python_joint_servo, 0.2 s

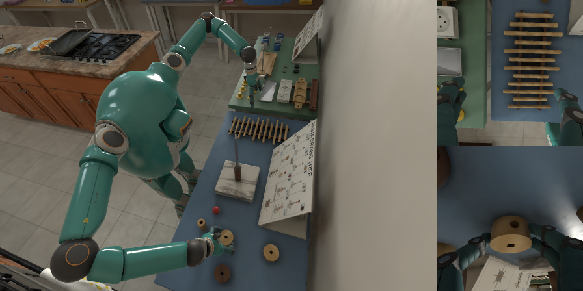R joints 57 84 -82 104 113 -28 -145, 420 -309 26, 23 48 -84, -90 43 -1, 51, tips 0 -34 145, 12 33 147, -12 34 147. L joints 69 103 -68 122 -89 67 -52, 387 398 191, 17 0 -99, -1 -100 0, 126, tips 0 75 145, 12 -74 147, -12 -74 147. Torso joints 478. Base. Camera 549 -512 902, -27 58 -77, 95 31 -10
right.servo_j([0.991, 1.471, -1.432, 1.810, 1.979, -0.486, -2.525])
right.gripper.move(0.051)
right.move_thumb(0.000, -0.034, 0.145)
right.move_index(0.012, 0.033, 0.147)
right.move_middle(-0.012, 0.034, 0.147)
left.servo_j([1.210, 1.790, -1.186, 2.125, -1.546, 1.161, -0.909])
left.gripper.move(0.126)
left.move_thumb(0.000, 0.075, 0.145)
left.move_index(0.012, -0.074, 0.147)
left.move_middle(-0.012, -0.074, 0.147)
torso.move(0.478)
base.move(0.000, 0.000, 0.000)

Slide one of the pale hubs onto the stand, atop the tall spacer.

right.servo_j([1.034, 1.513, -1.415, 1.865, 1.966, -0.537, -2.469])
right.gripper.move(0.036)
right.move_thumb(0.000, -0.022, 0.143)
right.move_index(0.012, 0.023, 0.145)
right.move_middle(-0.012, 0.025, 0.145)
left.servo_j([1.209, 1.790, -1.187, 2.125, -1.546, 1.160, -0.909])
